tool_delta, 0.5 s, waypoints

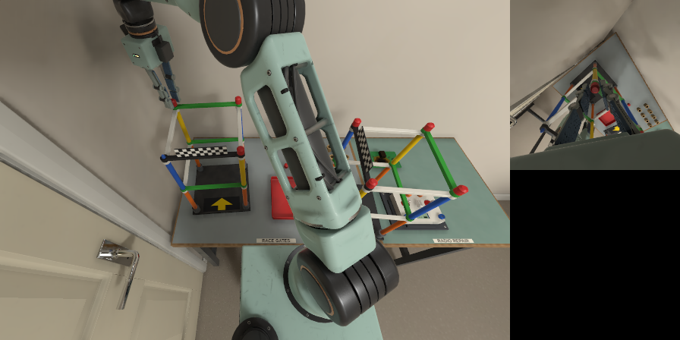R -252 407 517, 0 100 0, 38 0 92, 24. Base. Head 0 57. Camera 807, 0 84 54, 100 0 0

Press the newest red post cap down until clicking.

R500500490500500500502 B500500500 E500500
